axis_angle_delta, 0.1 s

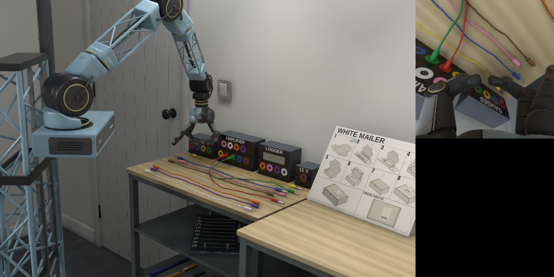R 505 558 91, 3 2 -100, -99 13 -3, 12, tips 0 -19 158, 30 125 157, 0 16 160, -30 125 157. Base. Camera 548 -1797 757, -1 97 -26, 100 1 1

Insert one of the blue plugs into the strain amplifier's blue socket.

position: -3.5 1.6 0.1; rotation: -0.03 0.11 0.99 16.0; gripper: 1.2; thumb: 0.0 0.0 0.0; index: 0.0 0.1 0.0; middle: 0.0 0.0 0.0; ring: 0.0 -0.1 0.1
base: 0.0 0.0 0.0
